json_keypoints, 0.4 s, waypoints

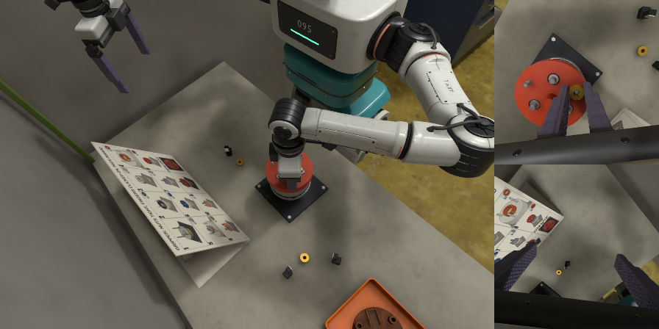R 541 -225 362, 0 0 -100, -82 -58 0, 128. L 420 214 151, 0 0 -100, 72 70 0, 23. Base. Camera 654 481 866, -22 -47 -86, -74 65 -16
{"right": {"points": [540.8, -225.7, 482.2, 601.2, -182.9, 362.2, 480.2, -268.1, 362.2]}, "left": {"points": [420.0, 214.0, 270.8, 435.5, 228.9, 150.8, 404.5, 198.8, 150.8]}, "base": [0.0, 0.0, 0.000]}

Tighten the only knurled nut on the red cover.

{"left": {"points": [420.0, 214.0, 270.8, 435.9, 235.2, 150.8, 404.1, 192.6, 150.8]}}
